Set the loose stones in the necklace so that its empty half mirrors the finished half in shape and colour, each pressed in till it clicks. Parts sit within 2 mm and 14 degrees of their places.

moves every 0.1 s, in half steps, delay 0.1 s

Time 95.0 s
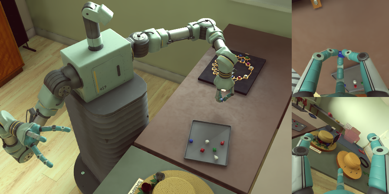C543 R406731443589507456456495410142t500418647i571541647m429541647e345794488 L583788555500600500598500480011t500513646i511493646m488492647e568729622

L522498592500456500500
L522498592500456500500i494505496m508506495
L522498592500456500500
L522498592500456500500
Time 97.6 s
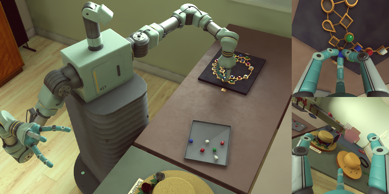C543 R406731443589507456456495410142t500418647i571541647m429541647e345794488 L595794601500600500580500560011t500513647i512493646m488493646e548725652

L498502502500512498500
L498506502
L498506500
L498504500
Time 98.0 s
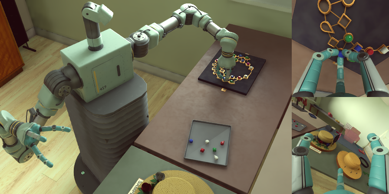C543 R406731443589507456456495410142t500418647i571541647m429541647e345794488 L595795601500600500583500556011t500513647i512493646m488493646e548725653

L498502500
hold
hold
hold
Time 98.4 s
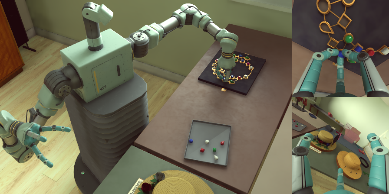C543 R406731443589507456456495410142t500418647i571541647m429541647e345794488 L595796601501600500583500556011t500513647i512493646m487493646e548725653

Lt500497498i496502498m504503498
Lt500499500i499500500m501500500
L498496500t500501500i501499500m499499500
Lt500503500i503499500m498498500
L498494500t500504500i504498500m497498500
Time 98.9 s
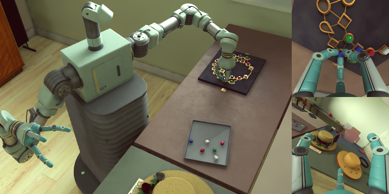C543 R406731443589507456456495410142t500418647i571541647m429541647e345794488 L595796601501600500583500556013t500514647i512492647m486492647e548725653

hold
L498494500t500502500m499500500
L498492500
L498482500
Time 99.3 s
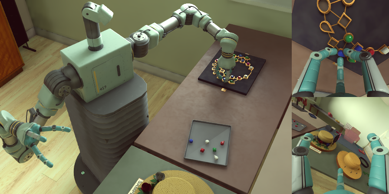C543 R406731443589507456456495410142t500418647i571541647m429541647e345794488 L595796601500600500583500556020t500518647i516491647m484491647e548725653

L498474500m500499500
L498476502
hold
hold
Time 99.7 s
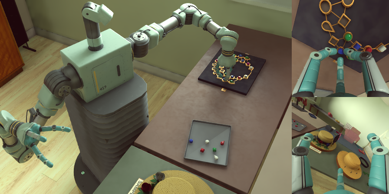C543 R406731443589507455456495410142t500418647i571541647m429541647e345794488 L595793601501600500583500556021t500518647i516491647m484490647e548724653

hold
L500498498t500495500i496502500m504503500
L502500496i495503500
Lt500494500m504503500
L500502498502500502500t500494500i495503500m505503500
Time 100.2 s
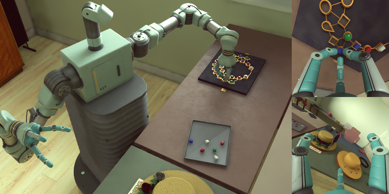C543 R406731443589507456456495410142t500418647i571541647m429541647e345794488 L595792601501600500583500556015t500515647i514492647m486492647e548724653

Lt500495500i495503500m505503500
L498502500t500494500i495503500m505503500
L498502500t500494500i495503500m505503500
L498504500t500497499i497502499m503502499
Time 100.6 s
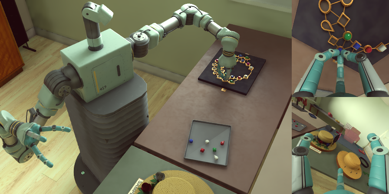C543 R406731443589507456456495410142t500418647i571541647m429541647e345794488 L595793601500600501583500556004t500509647i509495647m491495647e549725652

L498510500t500495498i494504497m506504497
L498518500t500493496i491506494m509505494
L500526500m508505495
L500532500
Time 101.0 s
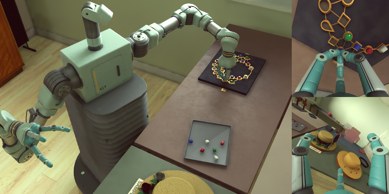C543 R406731443589507456456495410142t500418647i571541647m429541647e345794488 L595794601500600500583500556000t500507647i508495648m493496647e549725652

L500532500
hold
hold
L500514500t500494497
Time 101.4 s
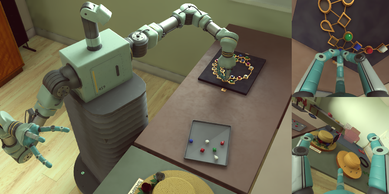C543 R405732443589507456456495410142t500418647i571541647m429541647e345794488 L595794601501600500583499556000t500507647i509495647m494496647e549725652

L500500500t500499498i495503497m502502497
L500494500t500508500i503498499m494498499
L500488500t500514500i509494499m488494500
L500482496i510494500
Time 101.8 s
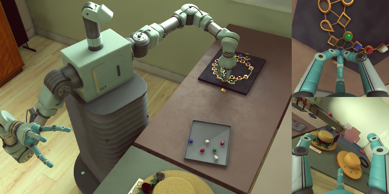C543 R406731443589507455456495410142t500418647i571541647m429541647e345794488 L596794600499600501583500556004t500511646i509495646m492495645e549725651

L495476488
L489474467
L483476443
L476480416
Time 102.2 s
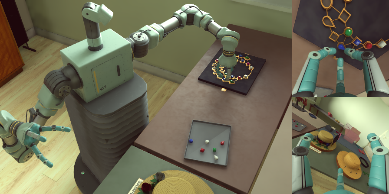C543 R406731443589507455456495410142t500418647i571541647m429541647e345794488 L595790597500600500583500556025t500521646i518489647m482490646e550724651

L471486396
L465490383498498500500
L465494379
L463496377
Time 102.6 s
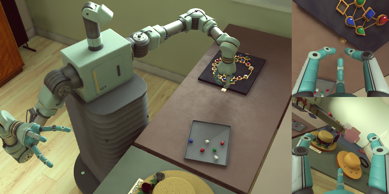C543 R406731443589507455456495410142t500418647i571541647m429541647e345794488 L590788578500600500583500556026t500521646i519489647m482490646e557726642

L465498377e552514407
L465498377e547510401
L465496377
L465498377500498498500
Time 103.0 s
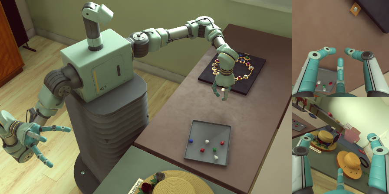C543 R406731443589507455456495410142t500418647i571541647m429541647e345794488 L584788558500600500582500557026t500521646i519489647m482490646e566729626

L463496377
L463498377
L465496377
L465498377
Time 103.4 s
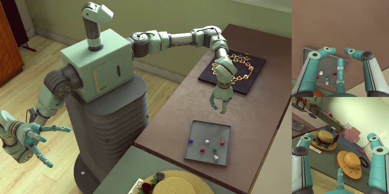C543 R406731443589507455456495410142t500418647i571541647m429541647e345794488 L577788532500600500582499557026t500521646i519489647m482490646e572731605

L465498377498498500500
L463498379
L463498379
L465502381
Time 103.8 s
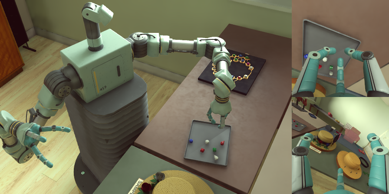C543 R406731442589507455456495410142t500418647i571541647m429541647e345794488 L572788512500600500581500558026t500521646i519489647m482490646e573733583

L468508384
L471512400500498500500
L477516420
L485516449
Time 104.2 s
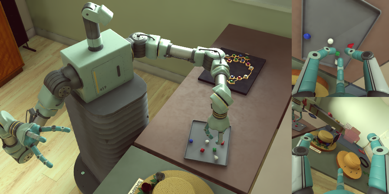C543 R406732442589507455456495410142t500418647i571541647m429541647e345794488 L565790489500600500581500559026t500521646i519489647m482490646e569734561

L492516475
L497512492
L498508500
L500504502
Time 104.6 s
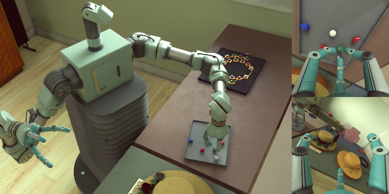C543 R406732442589507456456495410142t500418647i571541647m429541647e345794488 L564793484500600500581500559026t500521646i519489647m482490646e566735554

hold
hold
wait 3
L500496504
L502498504
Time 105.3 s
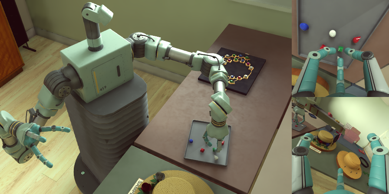C543 R406732442589507456456495410142t500418647i571541647m429541647e345794488 L564794484500600500581500559026t500521646i519489647m482490646e566736554

hold
hold
hold
L500502504
L500510504498498500500
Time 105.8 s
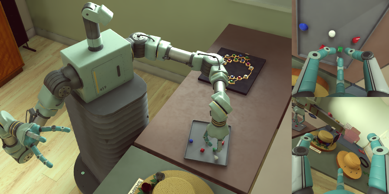C543 R406732442589507456456495410142t500418647i571541647m429541647e345794488 L564794484500600500581500559026t500521646i519489647m482490646e566736554

L501520506498496500500
L501526506
L500524504500498500500
L500518502
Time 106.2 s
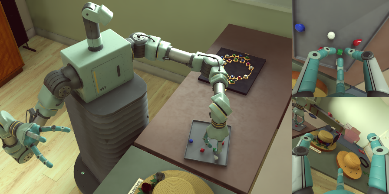C543 R406732442589507456456495410142t500418647i571541647m429541647e345794488 L564798485500600499580500560026t500521646i519489647m482490646e566738555

L500510502
hold
hold
hold
Lt500495500i496502500m504502500
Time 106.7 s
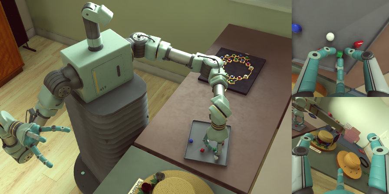C543 R406732442589507456456495410142t500418647i571541647m429541647e345794488 L564800485500600499580500560026t500521646i519489646m482490646e566740555

hold
Li496502500m504502500
Lt500495500i496503500m504502500
Li496503500m504502500
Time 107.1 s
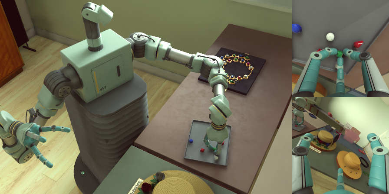C543 R406732442589507456456495410142t500418647i571541647m429541647e345794488 L564800485500600500580500560017t500516646i515491646m486492647e566740555

Lt500499500i500501500m501500500
Lt500497498i496503497m505503497
Lt500494496i491505495m509505495
L498494502
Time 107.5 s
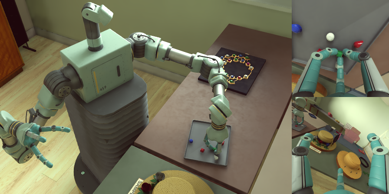C543 R406732442589507456456495410142t500418647i571541647m429541647e345794488 L564800485500600500580500560015t500515647i514492647m487492647e566740555

L498488502i492504496m507505496
L498476504
L501464508m507504496
L504454522500504500500
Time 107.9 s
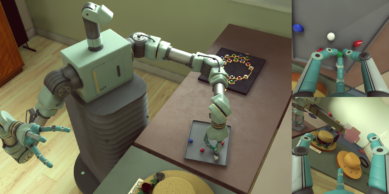C543 R406732442589507456456495410142t500418647i571541647m429541647e345794488 L564799485500600500580500560014t500515646i513492646m487493646e566739556

L508452543500508500500
L514458571502510500500
L518466595500510500500
L522478612500510500500
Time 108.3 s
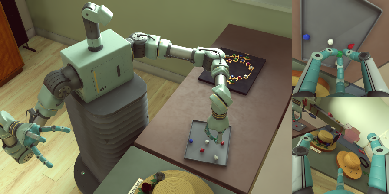C543 R406732442589507456456495410142t500418647i571541647m429541647e345794488 L566790493500600500583500556014t500515646i513492646m487493646e569734562

L525488620500510500500
L525494620502510500500
L525498620502510502500
L523498620502512502500
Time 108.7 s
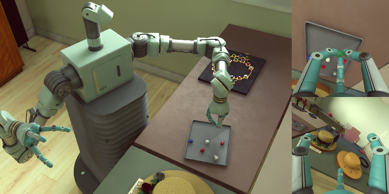C543 R406731443589507456456495410142t500418647i571541647m429541647e345794488 L570788515501600500586500551014t500515646i513492646m487493646e573732582

L523498622500512502500i493505497
L523498622500512500500
L525498622500510500500
L525498620502510500500
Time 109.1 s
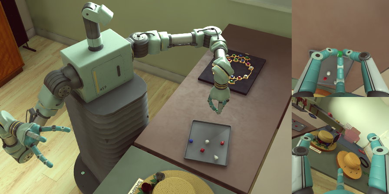C543 R406731443589507456456495410142t500418647i571541647m429541647e345794488 L575788537500600500589500545014t500515646i513492646m487493646e572731604

L525498620502510500500
L525498620500510500500
L525498620500510500500
L525496620500510500500
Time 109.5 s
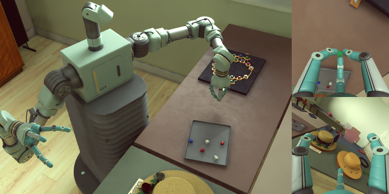C543 R406731443589507456456495410142t500418647i571541647m429541647e345794488 L580788559500600500592500539014t500515646i513492646m487493646e566729625

L523498620502512500500
L523498620502512500500
L525500620502510500500
L525500618500510500500
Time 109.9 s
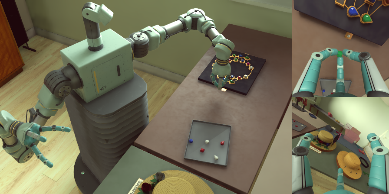C543 R406731443589507456456495410142t500418647i571541647m429541647e345794488 L584788581500600501595500532014t500515646i513492646m487493646e557727642

L524506616500510500500e446492565
L521512607500510500500
L518516591500510500500
L512516565502510500500
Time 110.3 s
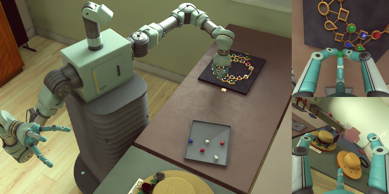C543 R406731443589507456456495410142t500418647i571541647m429541647e345794488 L589790601500600500597500526014t500515646i513492646m487493646e546725654

L508516539
L502514518
L499512506
hold
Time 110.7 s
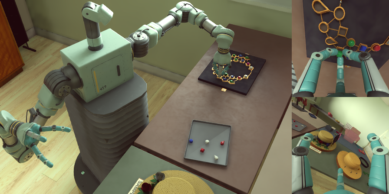C543 R406731443589507456456495410142t500418647i571541647m429541647e345794488 L590794608500600501597500522014t500515646i513492646m487493646e543724658

hold
Li493506496m506504497
L498498500498502500500
hold
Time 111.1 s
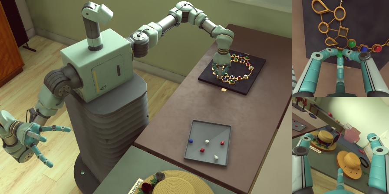C543 R406731443589507456456495410142t500418647i571541647m429541647e345794488 L590794608500600501597500523014t500515646i514493646m487493646e543724658

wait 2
L498496502
hold
L498498502500498498500
L498502500500496498500
L498504500
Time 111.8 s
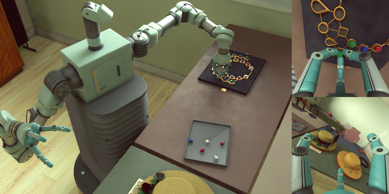C543 R406731443589507456456495410142t500418647i571541647m429541647e345794488 L590794608500600500598500522014t500515646i514493646m487493646e542724658

L498506500
L498504500
L498502500
hold
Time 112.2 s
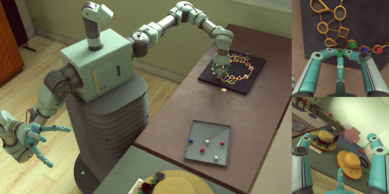C543 R406731443589507456456495410142t500418647i571541647m429541647e345794488 L590796608500600500597500523014t500515646i514493646m488493646e542724658

Lt500494498i492504496
hold
hold
Lt500497499i496503498m503502499
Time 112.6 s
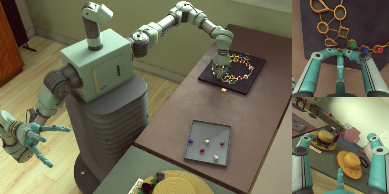C543 R406731443589507456456495410142t500418647i571541647m429541647e345794488 L590796608500600500597500523013t500515646i513493646m488493646e542724658

Lt500500499i500501500m501500500
Lt500502500i502500500m499499500
L498498502t500503500i502499500m497498500
L498496502t500502500i502498500
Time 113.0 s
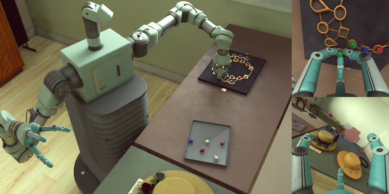C543 R406731443589507456456495410142t500418647i571541647m429541647e345794488 L590796608500600500597500523016t500517646i515492647m488493646e542724658

hold
L498494500i501499500
L498494500t500501500m498499501
L498490500
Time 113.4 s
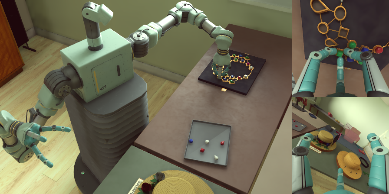C543 R406731443589507456456495410142t500418647i571541647m429541647e345794488 L590796608500600500597500523021t500519646i517491647m485491646e542724658

L498484500i500499500
L498478500
L498476500
L498482500
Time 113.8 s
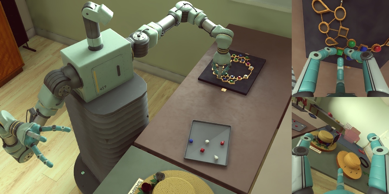C543 R406731443589507456456495410142t500418647i571541647m429541647e345794488 L590794608500600500597500523022t500519646i517490647m483491646e542724658

hold
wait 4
L498498498
hold
hold
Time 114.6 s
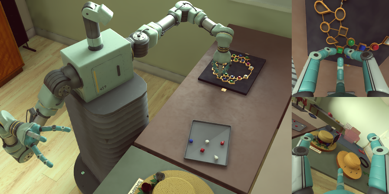C543 R406731443589507456456495410142t500418647i571541647m429541647e345794488 L590792608500600500597500523022t500519647i517490647m483491646e542723658

hold
L496498500t500496500i496502500m503502500
Lt500495500i496503500m504502500
L494500501t500495500i496503500m504502500
L496500500t500495500i495503500m504502500
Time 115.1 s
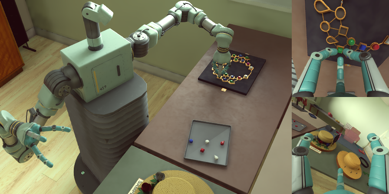C543 R406731443589507456456495410142t500418647i571541647m429541647e345794488 L590792608500600500597500523016t500516647i514492647m486492647e542723658

Lt500495500i495503500m504502500
L498500502t500495500i495503500m504503500
L498502502t500495500i495503500m505503500
L498506502t500495500i495503500m505503500
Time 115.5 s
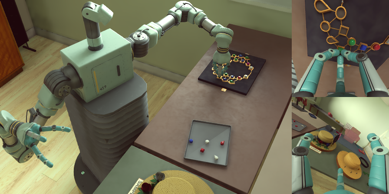C543 R406731443589507456456495410142t500418647i571541647m429541647e345794488 L590792608500600500597500523006t500510647i509495647m490494647e542723658

L498510500t500495500i495503500m505503500
L498516500t500497498i495503497m505502497
L498522500t500493496i490506494m509505495
L498528500
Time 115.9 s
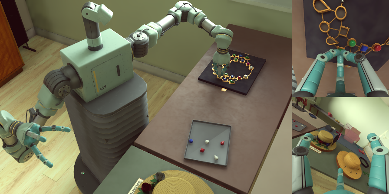C543 R406731443589507456456495410142t500418647i571541647m429541647e345794488 L590794608501600500597499523002t500509647i508495648m492495648e542723658

L498526502
L498526502
hold
hold
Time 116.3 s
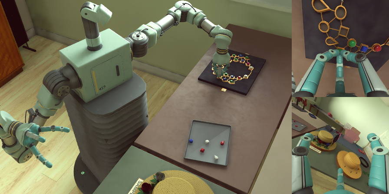C543 R405732443589507456456495410142t500418647i571541647m429541647e345794488 L590794608502600500597498524003t500508647i508494648m493493648e542723658

L496510500t500495497i492507494m506506495
L496498500t500502499i499502496m499502497
L498492500t500510500i507497498m492497499
L500488500t500512500i510495499m489495500e502508500
L498482496t500511501i511494501e500508500
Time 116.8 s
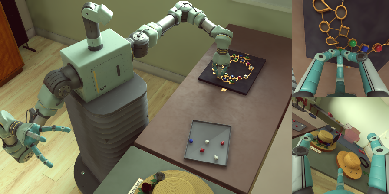C543 R406731443589507455456495410142t500418647i571541647m429541647e345794488 L590794608500600500597500523005t500511646i509495646m492494645e542723658

L493476489i506497501e502502498
L487474469t500501500
L481474445500502500500
L475480418
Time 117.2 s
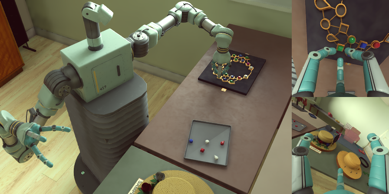C543 R406731443589507455456495410142t500418647i571541647m429541647e345794488 L589792607500600500597500523026t500522647i518489647m482490647e543724658

L467486399
L462490387
L460494383498502500500
L461496381
